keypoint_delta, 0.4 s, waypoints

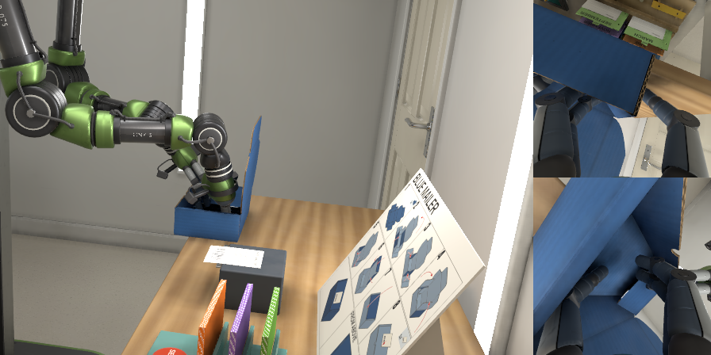R -90 468 1318, -18 77 61, -67 -55 50, 38, tips 0 -28 146, 12 26 147, -12 27 147. L -99 463 1440, 66 71 -24, 2 31 95, 52, tips 0 33 146, 12 -40 147, -12 -32 147. Base. Camera 503, 3 27 96, 100 -9 0

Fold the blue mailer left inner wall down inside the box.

R501508499511513488483487510t500478501i500500500m500501500 L546480476435530547427575559t500492500i500501500m500502500
